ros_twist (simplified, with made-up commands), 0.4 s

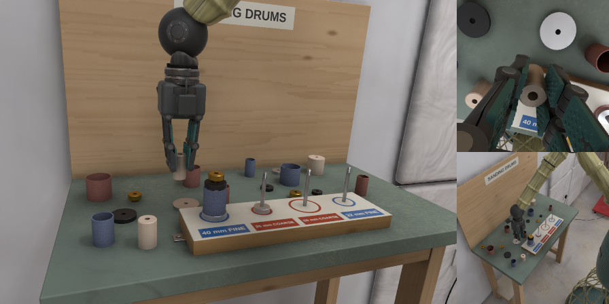R 709 -118 988, 1 1 -100, -40 -92 -1, 20. Camera 198 245 1180, 69 -67 -27, -68 -73 5

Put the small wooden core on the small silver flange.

twist: {linear: {x: -0.145, y: -0.175, z: 0.072}, angular: {x: 0.00, y: 0.00, z: 0.00}}
gripper: {position: 0.010}
